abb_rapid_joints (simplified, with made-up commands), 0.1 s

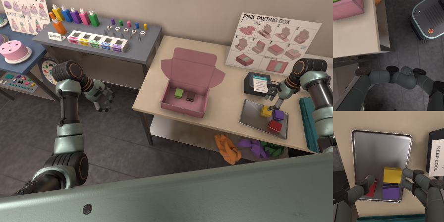R joints 14 49 72 47 -92 10, 454 -575 107, 0 1 -100, 91 -41 0, 49, tips 0 -34 146, 12 32 147, -12 32 146. L joints 23 7 90 28 -108 -27, 536 196 141, 5 -35 -94, -82 52 -23, 5, tips 0 30 138, 12 22 98, -12 -6 141. Torso joints 803. Base. Camera 119 -10 747, 49 -6 -87, -13 -99 0
T_ROB_R: MoveAbsJ [14.0,48.9,71.7,47.4,-91.6,10.3], v10, fine, tool0;
T_ROB_R: g_MoveTo 48.8;
T_ROB_R: Set_thumb [0.0,-33.7,145.6];
T_ROB_R: Set_index [11.5,32.4,147.0];
T_ROB_R: Set_middle [-11.5,32.1,146.3];
T_ROB_L: MoveAbsJ [22.5,6.6,89.7,28.1,-108.0,-26.6], v10, fine, tool0;
T_ROB_L: g_MoveTo 4.8;
T_ROB_L: Set_thumb [0.0,29.9,137.7];
T_ROB_L: Set_index [11.5,21.6,97.6];
T_ROB_L: Set_middle [-11.5,-5.7,141.0];
Set_torso [802.8];
Set_base [0.0,0.0,0.0];

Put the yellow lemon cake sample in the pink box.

T_ROB_R: MoveAbsJ [16.5,48.8,63.8,46.1,-88.6,11.5], v400, fine, tool0;
T_ROB_R: Set_thumb [0.0,-34.2,145.7];
T_ROB_R: Set_index [11.5,32.2,147.0];
T_ROB_R: Set_middle [-11.5,32.3,146.3];
T_ROB_L: MoveAbsJ [22.6,6.6,89.6,28.1,-108.0,-26.6], v10, fine, tool0;
T_ROB_L: g_MoveTo 4.3;
T_ROB_L: Set_thumb [0.0,30.1,137.8];
T_ROB_L: Set_index [11.5,21.4,98.2];
T_ROB_L: Set_middle [-11.5,-5.6,141.0];
Set_base [0.0,-0.1,0.0];
